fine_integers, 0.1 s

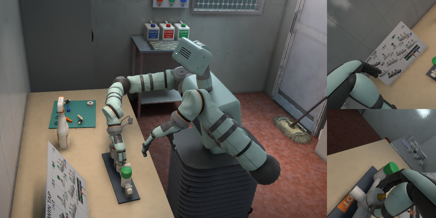R 486 101 89, 0 -1 -100, -5 100 -1, 30, tips 13 18 104, 20 60 105, 5 60 105. L 406 365 330, -1 0 -100, -100 0 1, 81, tips 13 10 103, 18 -89 104, 3 -90 105. Base. Camera 677 1163 973, -28 -82 -50, -96 27 8
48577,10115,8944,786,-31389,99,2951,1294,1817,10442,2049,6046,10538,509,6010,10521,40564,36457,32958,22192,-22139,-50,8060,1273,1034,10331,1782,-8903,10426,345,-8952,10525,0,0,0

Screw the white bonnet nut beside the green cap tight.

48595,10165,8885,-5520,-30885,117,1472,1388,3398,10061,1906,5107,10344,501,5259,10310,40600,36470,32942,22203,-22143,-67,8060,1272,1032,10332,1782,-8902,10426,345,-8951,10525,2,-7,-3
